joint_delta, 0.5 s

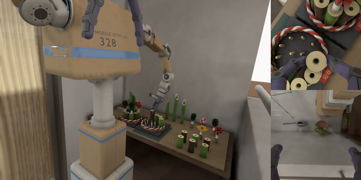R joints 141 34 -110 114 -84 42 75, 324 -248 596, 0 0 -100, 0 100 0, 126, tips 0 -74 146, 0 74 147. L joints 2 79 -74 84 -33 6 35, 13 518 123, -26 -20 -94, -60 80 -1, 31, tips 0 25 146, 0 -23 146. Torso joints 735. Base. Camera 533 -480 560, -56 80 -23, 81 59 5

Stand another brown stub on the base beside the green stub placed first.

L506437496413498511473485t500491497i500513496 B500500500
